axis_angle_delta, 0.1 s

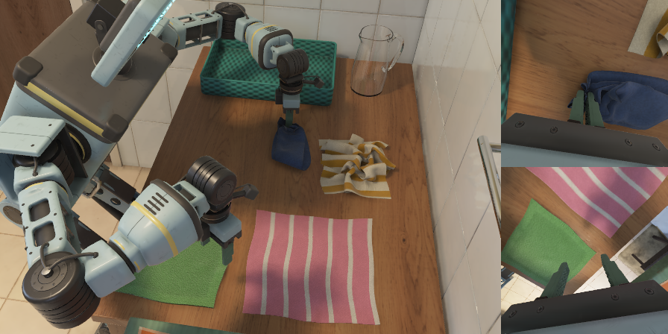R 455 -268 150, -1 0 -100, 86 -51 -1, 60. L 495 337 24, 1 -4 -100, 24 -97 4, 6. Base. Camera 688 -876 1021, -18 69 -70, 97 25 0

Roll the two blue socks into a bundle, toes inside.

right position: 0.0 0.0 0.0
left position: 0.3 -1.6 3.5; rotation: 0.97 0.25 0.00 2.0; gripper: 0.0
base: 0.0 0.0 0.0
